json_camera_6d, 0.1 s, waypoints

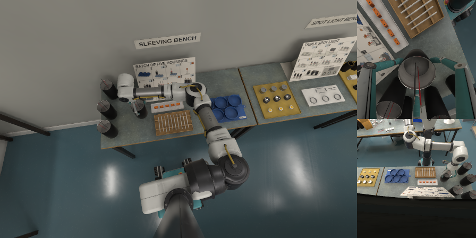R -275 -83 1125, 0 36 93, -79 57 -22, 83, tips 0 -47 199, 42 25 199, -40 24 200. Base. Camera 1157, 0 -36 -93
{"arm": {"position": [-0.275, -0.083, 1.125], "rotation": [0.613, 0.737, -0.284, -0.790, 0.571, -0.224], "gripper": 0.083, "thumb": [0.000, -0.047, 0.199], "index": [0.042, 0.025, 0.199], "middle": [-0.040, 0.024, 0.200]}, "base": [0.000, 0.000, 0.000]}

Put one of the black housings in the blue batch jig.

{"arm": {"position": [-0.275, -0.090, 1.105], "rotation": [0.607, 0.742, -0.286, -0.795, 0.565, -0.221], "gripper": 0.068, "thumb": [0.000, -0.026, 0.196], "index": [0.015, 0.007, 0.194], "middle": [-0.014, 0.008, 0.194]}, "base": [0.000, 0.000, 0.000]}
